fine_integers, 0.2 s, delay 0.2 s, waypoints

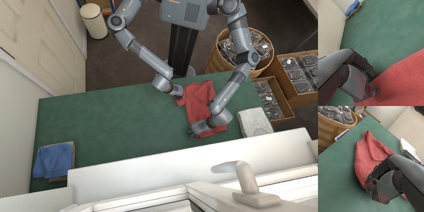R 474 94 46, -1 -2 -100, -40 92 -1, 0, tips 16 44 120, 24 57 124, 6 56 123, -13 53 121. L 644 266 20, 0 0 -100, -62 79 0, 20, tips 17 -29 124, 25 -65 125, 6 -65 124, -14 -65 121. Base. Camera 940 134 974, -36 -11 -93, -33 94 1
47388,9378,4628,6394,-30665,218,0,1628,4444,12043,2440,5690,12404,560,5568,12318,-1305,5253,12136,64406,26576,2023,10227,-29704,-19,1986,1719,-2887,12363,2518,-6539,12461,560,-6507,12438,-1420,-6516,12117,0,0,0

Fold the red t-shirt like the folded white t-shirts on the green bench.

47424,9320,4592,6223,-30729,123,0,2165,7016,10638,2243,3815,11566,560,4685,11910,-1313,5245,12138,64301,26700,1307,10236,-29704,-16,1975,1711,-2894,12364,2499,-6534,12462,560,-6499,12441,-1381,-6512,12129,2,0,10
